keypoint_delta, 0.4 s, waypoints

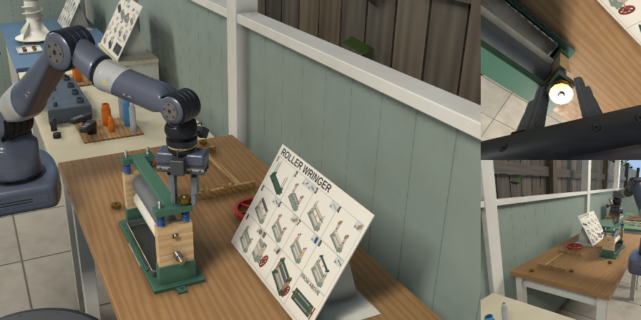R -134 672 1300, 0 100 0, 98 0 -21, 38. Base. Camera 898, 0 41 91, 100 1 0

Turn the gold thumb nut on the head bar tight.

R499499500513501450488501550 B500500500
